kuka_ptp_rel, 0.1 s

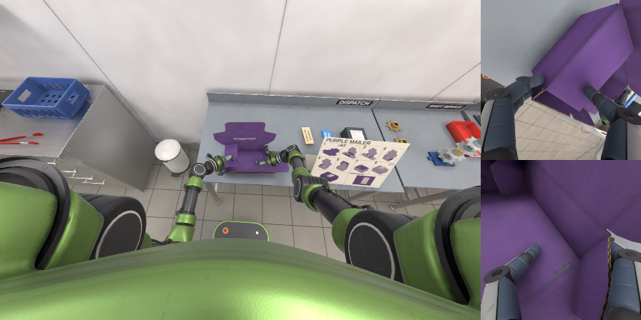R joints 5 25 34 52 -82 -27, 596 -81 28, 53 68 -51, 85 -44 31, 69, tips 0 -39 145, 12 46 146, -12 47 147. L joints 0 -15 99 64 -45 105, 473 104 90, 34 -32 -88, 64 -61 47, 68, tips 0 43 144, 12 -34 146, -12 -50 146. Torso joints 758. Base. Camera 88 5 943, 45 3 -89, 7 -100 0

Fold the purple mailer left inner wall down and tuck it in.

R: PTP_REL {A1 0.00, A2 0.05, A3 -0.15, A4 0.01, A5 0.07, A6 -0.08}
R: GRIP(53.0)
L: PTP_REL {A1 0.01, A2 0.00, A3 -0.06, A4 0.06, A5 0.02, A6 -0.08}
L: GRIP(20.1)
SET_base({forward 0.3, left 0.0, turn_left -0.01})
